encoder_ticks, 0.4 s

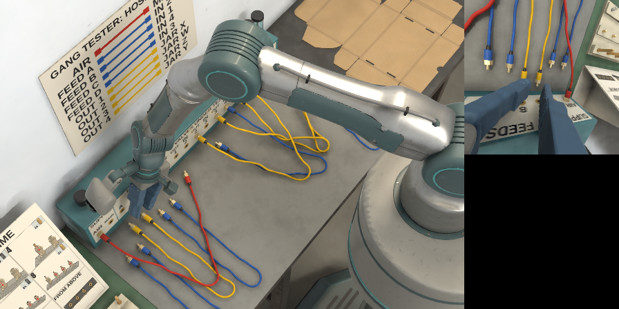R joints -22 71 84 54 24 -22, 591 313 81, 4 36 -93, 9 93 37, 21. Torso joints 414. Camera -46 659 1502, 34 -37 -87, -77 -64 -3
1797,2853,3005,2659,2318,1795,21,414

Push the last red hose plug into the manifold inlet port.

1877,2824,3097,2663,2275,1744,24,414
